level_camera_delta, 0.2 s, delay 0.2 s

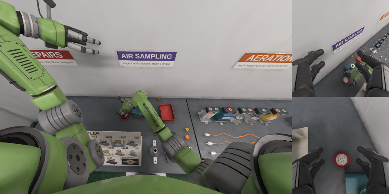R -185 662 355, -61 78 14, 23 0 97, 86, tips 18 -51 147, 18 51 147, -18 51 146, -18 -51 147. L -235 203 419, 56 57 60, 73 0 -68, 85, tips 18 50 147, 18 -50 147, -18 -50 147, -18 50 147. Base. Camera 797, 0 82 57, 100 0 0

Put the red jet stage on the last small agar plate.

R490567506501504499501t500500500i500500500m500500500r500500500 L500500500500500500501t500500500i500500500m500500500r500501500 B500500500
